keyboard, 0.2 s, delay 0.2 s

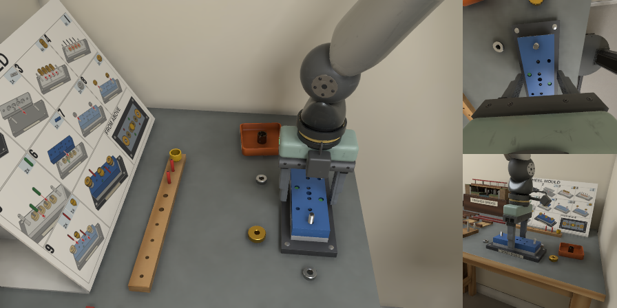R 127 494 486, 0 100 0, 100 0 -9, 70. Base. Camera 532, 0 64 77, 100 0 0

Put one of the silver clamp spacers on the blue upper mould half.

> a1 r22 s11 q5
